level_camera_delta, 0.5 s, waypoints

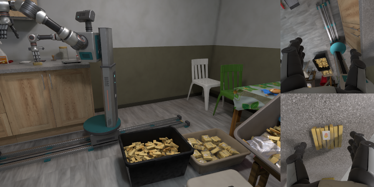R -1167 232 1857, 0 100 0, 59 0 -80, 119, tips 0 -69 145, 23 68 147, 0 68 147, -23 68 147. L -1065 -9 1414, 0 100 0, 6 0 100, 126, tips 0 76 145, 23 -74 147, 0 -74 147, -23 -74 147. Base. Camera 1205, 0 33 94, 100 0 0

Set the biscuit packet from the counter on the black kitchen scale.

R501540498500499500484t500506500i500490500m500490500r500490500 L500500500 B500500500
